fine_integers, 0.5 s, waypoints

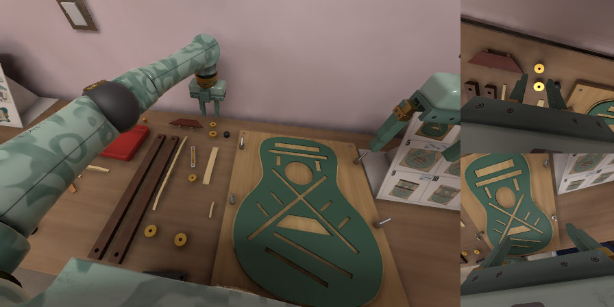R 393 -265 1120, 0 0 -100, 0 -100 0, 110. L 642 174 934, 0 0 -100, 1 -100 0, 37. Base. Head 10 52. Camera 143 13 1360, 61 11 -79, 17 -98 0
39300,-26507,112040,31407,6,-11,11000,64230,17430,93377,-31401,-86,72,3741,0,0,0,1742,9067

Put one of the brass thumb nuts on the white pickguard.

39305,-26524,112029,31414,5,-9,11000,65015,17125,87770,-31380,-76,-16,3741,1,-11,-1,1725,9079
